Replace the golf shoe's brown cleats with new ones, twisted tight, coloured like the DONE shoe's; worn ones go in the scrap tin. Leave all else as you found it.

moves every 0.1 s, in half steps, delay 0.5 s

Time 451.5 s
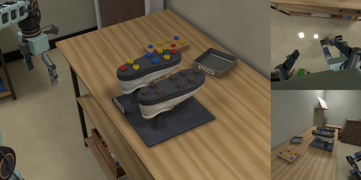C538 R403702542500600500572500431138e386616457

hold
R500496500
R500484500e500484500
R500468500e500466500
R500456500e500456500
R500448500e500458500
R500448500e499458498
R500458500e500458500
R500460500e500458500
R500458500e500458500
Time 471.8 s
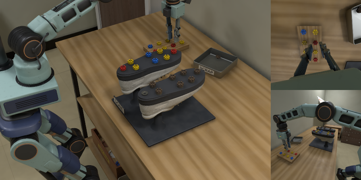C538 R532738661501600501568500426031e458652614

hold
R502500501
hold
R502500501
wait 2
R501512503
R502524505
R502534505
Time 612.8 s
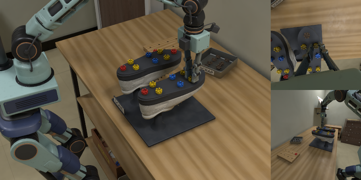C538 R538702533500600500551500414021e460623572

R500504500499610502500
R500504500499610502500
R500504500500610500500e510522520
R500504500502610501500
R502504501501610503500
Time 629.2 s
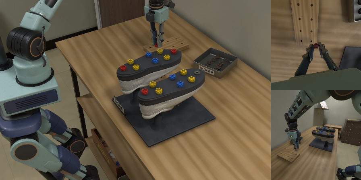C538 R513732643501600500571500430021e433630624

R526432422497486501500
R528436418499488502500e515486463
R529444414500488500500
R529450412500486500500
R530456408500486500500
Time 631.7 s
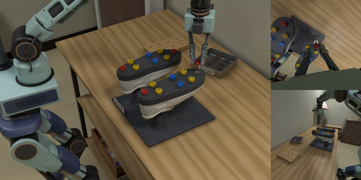C538 R545693545500600500596500472021e460624571

R501536503
R500538500
R500530500
R500518500
R500508500
R500508500500504500500
R500506500500526500500e503508512
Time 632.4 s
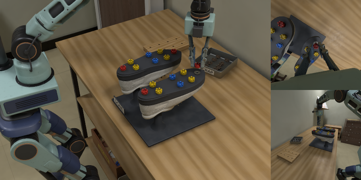C538 R545697546500600500596500472021e460624572

R500502500500554500500
R500502500499582502500
R500504500499600502500
R500504500499606502500
R500504500499608502500e507514519
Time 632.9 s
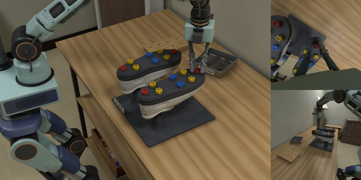C538 R545702546500600500596500471021e461625572

R500504500499610502500
R500504500501608503500
R500504500502610501500e506518516
R499504502500608500500
R499504502500608500500
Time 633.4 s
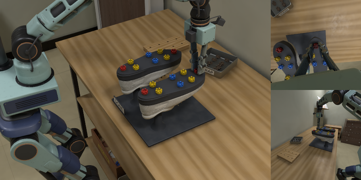C538 R545702545500600500550500413021e462628576

R499504502502608501500
R501504503501608503500
R501504503502608501500e509520513
R501504503500608500500
R501504503499606502500
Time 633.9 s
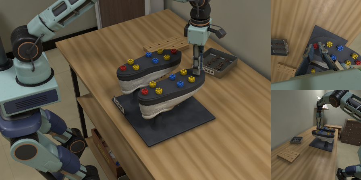C538 R545703545500600500452500412021e464632580

R501504503500586500500
R501502503500562500500
R503498504502534501500
R502494501
R502492501
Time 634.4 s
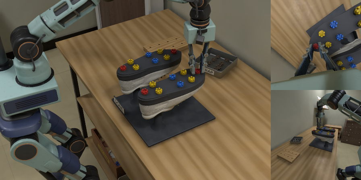C538 R545703545500600500400500495021e465635583

hold
hold
R502492501500502500510
R502492501500502500509
hold
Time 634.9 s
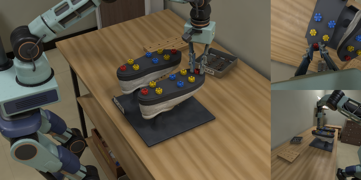C538 R545703545500600500409500541022e466637584

hold
hold
hold
R500488500
R498472499500498500500
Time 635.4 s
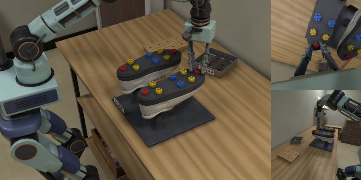C538 R545702545500600500409500542031e466636584

R493450501500488500500e491484496
R484438501500476500500e486474498
R474432503501468498500e476464504
R463436503500468500500
R463446504500472500500
R465458503500478500500
R475474501499484502500
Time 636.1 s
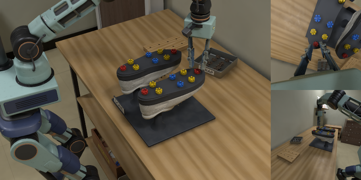C538 R544696546500600500408500539031e465635583

R484484501499490502500
hold
hold
R500500500
hold
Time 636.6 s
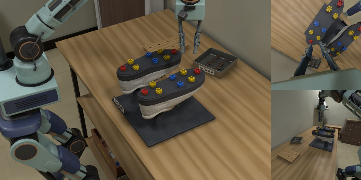C538 R536681546501600500401501514031e457624585

hold
hold
hold
hold
hold
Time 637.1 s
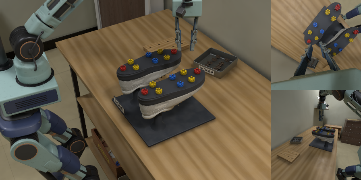C538 R534678547500600500400500509031e456623586

hold
hold
hold
hold
hold
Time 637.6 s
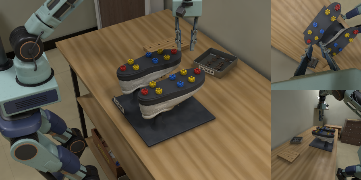C538 R534678547500600500400500509031e456623585

done
